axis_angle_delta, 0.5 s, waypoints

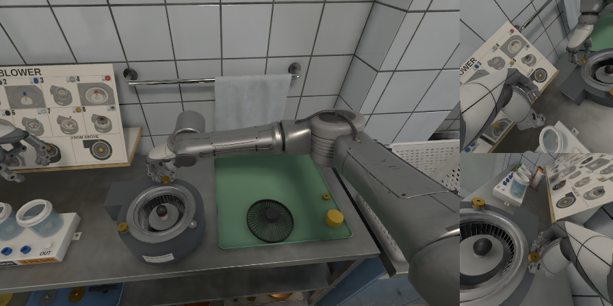R 615 162 114, -1 -1 -100, 29 96 -1, 21, tips 16 32 134, 27 70 136, 5 68 135, -11 46 60. L 530 437 278, 0 0 -100, -94 34 0, 40, tips 14 -22 134, 25 -79 135, 7 -79 135, -11 -43 71. Base. Camera 138 -5 663, 72 -7 -69, -9 -100 0

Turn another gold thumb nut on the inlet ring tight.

right position: 0.1 0.1 0.0; rotation: 0.01 0.00 1.00 49.2; gripper: 2.1; thumb: 0.0 0.1 0.1; index: -0.2 0.0 0.0; middle: 0.2 0.1 0.1; ring: 0.0 -0.2 1.1
left position: 0.0 0.0 0.0; gripper: 4.1; thumb: 0.0 0.0 0.0; middle: 0.0 0.0 0.0; ring: 0.0 -0.1 -0.1
base: 0.0 0.0 0.0
